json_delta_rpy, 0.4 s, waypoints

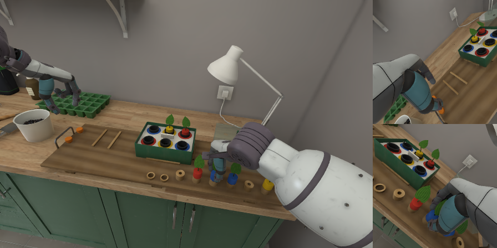R 609 -278 1007, -1 0 -100, 98 17 -1, 27, tips 21 32 154, 34 78 155, 9 80 155. L 675 278 1151, 0 0 -100, -94 35 0, 28, tips 22 -25 153, 22 -91 155, 9 -54 93. Base. Camera 172 -193 1488, 82 6 -56, 13 -99 8

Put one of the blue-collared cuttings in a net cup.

{"right": {"position": {"x": 2.7, "y": 3.9, "z": 69.2}, "rotation": {"roll": 0.0, "pitch": -0.1, "yaw": 0.9}, "grip": 0.07, "thumb": {"thumb_x": 1.1, "thumb_y": 9.9, "thumb_z": -2.1}, "index": {"index_x": -0.9, "index_y": -2.2, "index_z": -1.1}, "middle": {"middle_x": -1.0, "middle_y": -6.0, "middle_z": -1.0}}, "left": {"position": {"x": 0.1, "y": 0.1, "z": -0.2}, "thumb": {"thumb_x": 0.1, "thumb_y": 0.2, "thumb_z": 0.0}, "index": {"index_x": 0.0, "index_y": 0.1, "index_z": 0.0}, "middle": {"middle_x": 0.0, "middle_y": -0.1, "middle_z": 0.2}}}
